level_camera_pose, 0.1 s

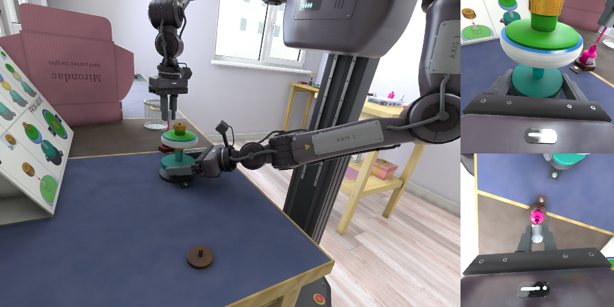R -172 213 728, 0 100 -1, -65 -1 -76, 18. L -104 296 572, -93 31 20, 21 0 98, 90. Base. Camera 1173, 5 40 92, 99 -12 0
R457553432500600499435499424018 L474574393407531520521500598090 B500500500

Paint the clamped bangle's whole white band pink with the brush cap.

R457551432500600499435500424012 L474574393407531520521500598084
